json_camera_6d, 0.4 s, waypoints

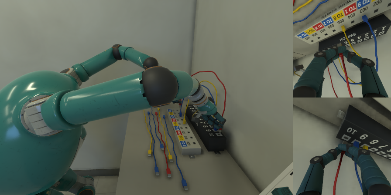R 318 122 712, 62 71 34, -42 -6 90, 0, tips 0 -9 145, 12 -2 142, -12 14 147. L 164 15 844, 62 76 19, 38 -50 78, 0, tips 0 9 144, 12 2 142, -12 -14 147. Base. Camera 479, -1 -94 -33
{"right": {"position": [0.318, 0.122, 0.712], "rotation": [-0.657, 0.707, -0.264, -0.425, -0.057, 0.904], "gripper": 0.000, "thumb": [0.000, -0.009, 0.145], "index": [0.012, -0.002, 0.142], "middle": [-0.012, 0.014, 0.147]}, "left": {"position": [0.164, 0.015, 0.844], "rotation": [-0.692, 0.412, 0.592, 0.376, -0.495, 0.783], "gripper": 0.000, "thumb": [0.000, 0.009, 0.144], "index": [0.012, 0.002, 0.142], "middle": [-0.012, -0.014, 0.147]}, "base": [0.000, 0.000, 0.000]}

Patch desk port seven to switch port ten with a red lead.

{"right": {"position": [0.318, 0.138, 0.719], "rotation": [-0.651, 0.707, -0.278, -0.439, -0.052, 0.897], "gripper": 0.000, "thumb": [0.000, 0.001, 0.140], "index": [0.012, -0.003, 0.141], "middle": [-0.012, -0.005, 0.138]}, "left": {"position": [0.164, 0.015, 0.843], "rotation": [-0.692, 0.412, 0.592, 0.376, -0.495, 0.783], "gripper": 0.000, "thumb": [0.000, 0.000, 0.140], "index": [0.012, 0.004, 0.141], "middle": [-0.012, 0.006, 0.138]}, "base": [0.000, 0.000, 0.000]}
